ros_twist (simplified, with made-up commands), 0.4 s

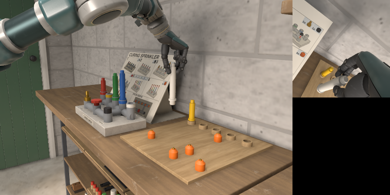R 225 -743 223, 0 -1 -100, 20 -98 1, 16, tips 15 31 124, 24 61 125, 7 61 125, -10 41 58, -21 41 53. Base. Camera -563 -398 322, 93 -29 -23, -30 -95 0

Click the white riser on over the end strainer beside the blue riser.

twist: {linear: {x: 0.096, y: 0.210, z: 0.041}, angular: {x: 0.01, y: 0.00, z: 0.09}}
gripper: {position: 0.001}
thumb: {thumb_x: 0.000, thumb_y: 0.000, thumb_z: 0.000}
index: {index_x: 0.000, index_y: 0.000, index_z: 0.000}
middle: {middle_x: 0.000, middle_y: 0.000, middle_z: 0.000}
ring: {ring_x: 0.000, ring_y: 0.000, ring_z: 0.000}
little: {little_x: 0.000, little_y: 0.000, little_z: 0.000}
cmd_vel: {linear: {x: 0.000, y: 0.000}, angular: {z: 0.000}}
